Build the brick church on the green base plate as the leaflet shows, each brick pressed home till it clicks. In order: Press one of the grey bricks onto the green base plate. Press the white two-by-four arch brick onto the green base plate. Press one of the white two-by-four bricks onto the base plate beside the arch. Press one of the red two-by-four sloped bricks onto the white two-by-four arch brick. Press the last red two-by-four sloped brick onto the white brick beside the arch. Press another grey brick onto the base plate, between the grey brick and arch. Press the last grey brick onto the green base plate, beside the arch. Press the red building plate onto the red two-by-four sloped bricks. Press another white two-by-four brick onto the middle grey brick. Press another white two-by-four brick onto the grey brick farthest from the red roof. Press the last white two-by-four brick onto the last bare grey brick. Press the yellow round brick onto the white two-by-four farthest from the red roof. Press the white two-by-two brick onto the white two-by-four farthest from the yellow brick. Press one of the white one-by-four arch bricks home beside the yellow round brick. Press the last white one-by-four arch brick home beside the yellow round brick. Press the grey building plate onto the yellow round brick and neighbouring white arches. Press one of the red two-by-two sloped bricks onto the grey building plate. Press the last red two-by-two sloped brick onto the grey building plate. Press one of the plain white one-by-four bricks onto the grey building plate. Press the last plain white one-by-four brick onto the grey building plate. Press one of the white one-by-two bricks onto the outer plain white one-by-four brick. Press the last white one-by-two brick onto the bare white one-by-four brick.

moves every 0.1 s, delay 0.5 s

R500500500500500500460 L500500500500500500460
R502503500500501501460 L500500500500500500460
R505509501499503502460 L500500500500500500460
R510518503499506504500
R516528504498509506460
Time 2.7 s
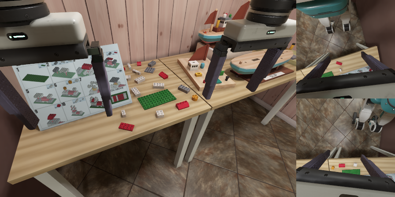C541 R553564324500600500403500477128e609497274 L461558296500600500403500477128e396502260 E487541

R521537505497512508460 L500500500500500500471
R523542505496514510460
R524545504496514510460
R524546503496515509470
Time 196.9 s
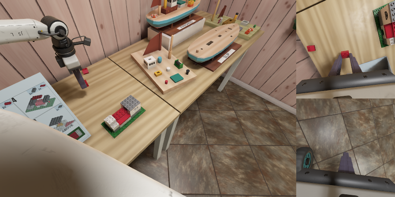C552 R595750187532594506585474454000e554614180 L422625364497600501560502420030e383537304 E525552

L522496490499481499500e505497504
L522496490499481499500e505497505
L522496490499482499500
L522497490499482499500
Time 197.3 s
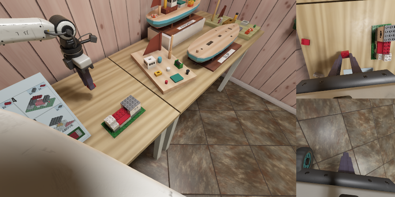C552 R594750187532594506585474454000e554614180 L432624360499600499581500441030e385536306 E525552

L522498490499482499500
L522498490499481499500
L522498490499481500500
L522499490499482500500
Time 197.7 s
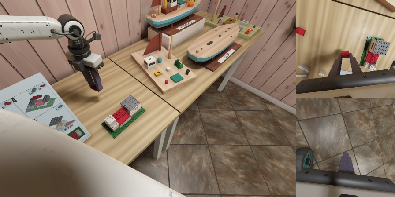C552 R594750187532594506585474454000e554614180 L442622355501600498594498466030e387534308 E525552

L522500490498482499500
L521500490498481499500
L522500490498481499500
L522500490499482500500e512495508
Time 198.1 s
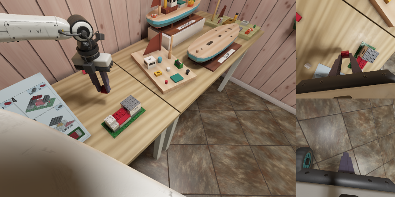C552 R595750187532594506585474454000e554614180 L452621351502600497600497494030e391534311 E525552

L522501490499482500500
L522502491498482500500
L521503490498482500500
L522502490498481499500
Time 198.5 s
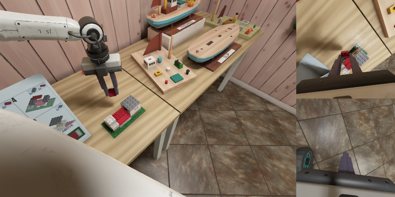C552 R595750187532594506585474454000e554614180 L461621346505600495597497523030e395533314 E525552

L522502490498482499500
L519502491498483500500
L517502492498485500500
L512502495499490500500
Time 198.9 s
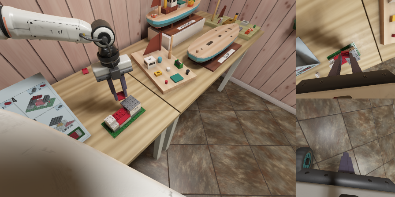C552 R595750187532594506585474454000e554614180 L470622342505600494589498546030e400532317 E525552

L507501497499494500500
hold
L501500500
hold
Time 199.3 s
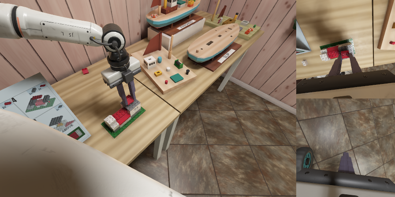C552 R594750187532594506585474454000e554614180 L479622338507600493573499568030e405532321 E525552

hold
L500504500
L500508500500502500500
L500509501
L500508500
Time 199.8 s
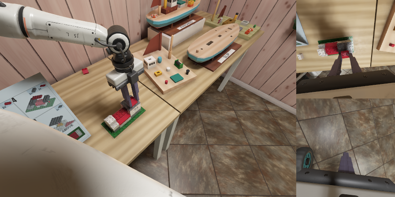C552 R594750187532594506585474454000e554614180 L482623337508599493567500574030e408532322 E525552

L501509500e503500501
L501511499
L500510499
L499509499500500500510
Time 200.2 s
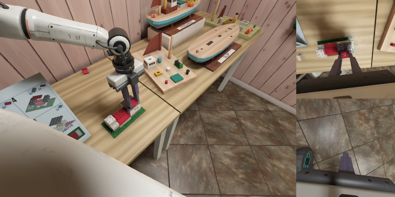C552 R594750187532594506585474454000e554614180 L482625337508599492569500573030e409533322 E525552

L499506499
L499503499
L500500500
hold
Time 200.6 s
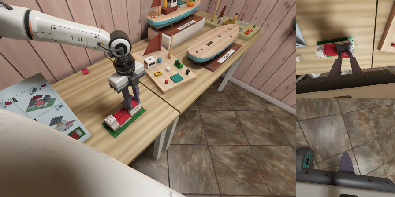C552 R595750187532594506585474454000e554614180 L483626338508599493569500573030e410533323 E525552

L500499500
hold
hold
hold
L500494500
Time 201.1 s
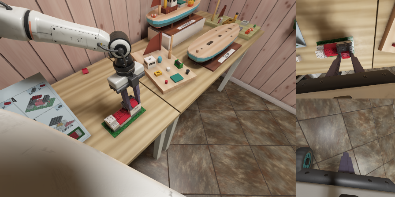C552 R595750187532594506585474454000e554614180 L482627337508599493569500573040e409533323 E525552

L499488501
L495480505501500501500
L489475511502501501508
L477483522504503502500
L466497531505504503500
L462506535506505504500
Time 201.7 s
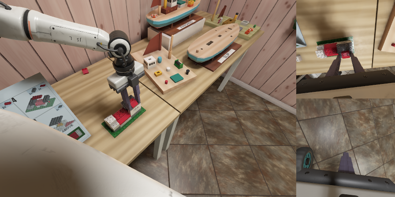C552 R594750187532594506585474454000e554614180 L482626337508599493569500573040e409533322 E525552

L462508536507505504500e488501493
L462508536507504504500e490500494
L462507537506504504500
L462507536506505505500
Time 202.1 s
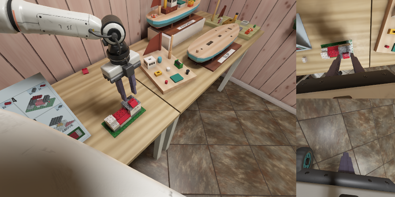C552 R594750187532594506585474454000e554614180 L475617345505600497571498570048e402530319 E525552

L462506536507505505500
L462504537507504505500
L461504536507504505500
L462506536506505505500
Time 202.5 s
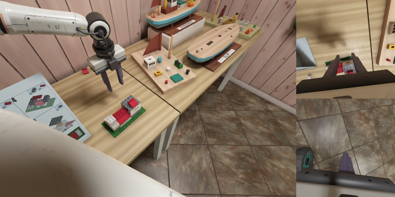C552 R594750187532594506585474454000e554614180 L457620361500600506576496565048e397532316 E525552

L463508536506505505500e501502501
L464510536506504505500e503503503
L463511536507504505500e505506504
L463514535506504505500
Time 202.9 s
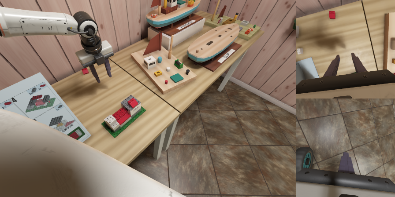C552 R595750187532594506585474454000e554614180 L442623375494599515580496560048e395533315 E525552

L465515534506504505500
L470515531506504504500
L474513526505503503500
L482509518503502503500
